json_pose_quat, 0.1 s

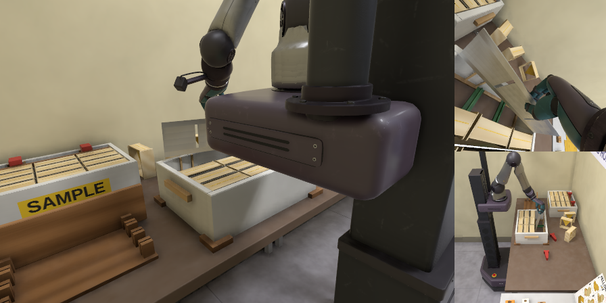R 413 -61 990, -1 -35 -94, 99 -15 4, 0, tips 14 42 123, 19 53 126, 4 53 125, -13 52 123, -27 49 109. Base. Camera -186 383 1145, 75 -59 -31, -63 -78 -5
{"arm": {"position": [0.413, -0.061, 0.990], "rotation": [0.130, 0.748, 0.640, -0.120], "gripper": 0.000, "thumb": [0.014, 0.042, 0.123], "index": [0.019, 0.053, 0.126], "middle": [0.004, 0.053, 0.125], "ring": [-0.013, 0.052, 0.123], "little": [-0.027, 0.049, 0.109]}, "base": [0.000, 0.000, 0.000]}

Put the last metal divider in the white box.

{"arm": {"position": [0.413, -0.062, 0.988], "rotation": [0.135, 0.746, 0.640, -0.121], "thumb": [0.016, 0.057, 0.116], "index": [0.019, 0.040, 0.120], "middle": [0.005, 0.050, 0.124], "ring": [-0.013, 0.050, 0.122]}}
